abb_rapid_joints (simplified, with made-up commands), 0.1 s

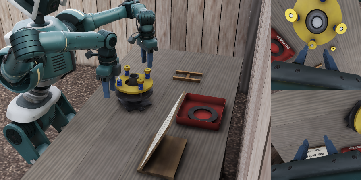R joints 136 32 -121 116 -56 74 -112, 371 -118 212, 0 0 -100, 0 100 0, 46. L joints 99 51 -84 112 -80 99 -72, 413 206 184, 0 0 -100, -72 70 0, 46. Torso joints 380. Base. Camera 862 -1167 898, -30 81 -51, 94 33 -3
T_ROB_R: MoveAbsJ [136.3,32.2,-120.5,115.7,-55.7,73.8,-112.4], v10, fine, tool0;
T_ROB_R: g_MoveTo 46.3;
T_ROB_L: MoveAbsJ [98.7,51.4,-84.3,112.3,-80.2,99.4,-72.2], v10, fine, tool0;
T_ROB_L: g_MoveTo 45.9;
Set_torso [380.2];
Set_base [0.0,0.0,0.0];

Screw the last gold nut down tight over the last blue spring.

T_ROB_R: MoveAbsJ [136.2,32.3,-120.6,115.8,-55.8,73.7,-112.4], v10, fine, tool0;
T_ROB_L: MoveAbsJ [101.6,59.9,-85.5,116.3,-78.3,100.4,-50.1], v400, fine, tool0;
